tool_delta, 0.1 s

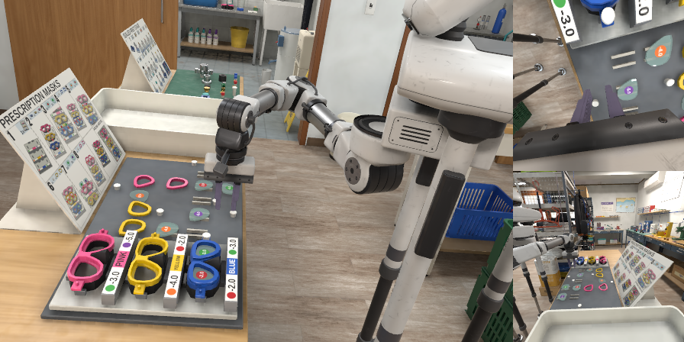R -13 538 849, 0 100 0, -100 0 -3, 26. Base. Camera 619, 5 46 89, 99 -11 0

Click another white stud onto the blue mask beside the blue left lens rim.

R453482524500500499500
